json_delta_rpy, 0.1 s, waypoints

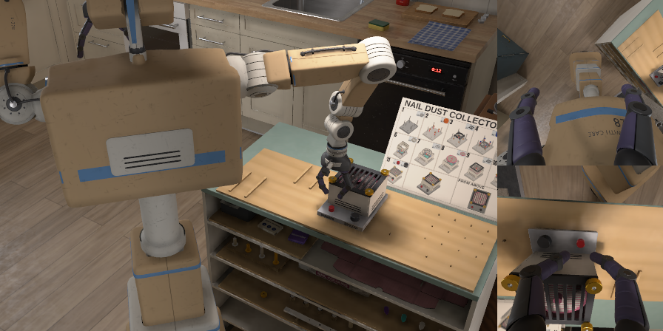R 87 -535 101, 0 0 -100, 72 70 0, 30, tips 0 -24 146, 0 23 146. L 275 72 558, 0 0 -100, 0 -100 0, 126, tips 0 75 146, 0 -74 147. Base. Camera -1206 6 1148, 81 -17 -56, -22 -97 -2

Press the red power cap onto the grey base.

{"right": {"position": {"x": 2.2, "y": 9.8, "z": 60.0}, "rotation": {"roll": 0.4, "pitch": 0.5, "yaw": -0.6}, "thumb": {"thumb_x": 0.0, "thumb_y": -0.7, "thumb_z": 0.0}, "index": {"index_x": 0.0, "index_y": 0.1, "index_z": -0.1}}, "left": {"position": {"x": -0.3, "y": -0.1, "z": -0.2}, "rotation": {"roll": -0.1, "pitch": 0.0, "yaw": 0.0}}, "base": {"forward": 0.6, "left": 0.5, "turn_left": 0.0}}
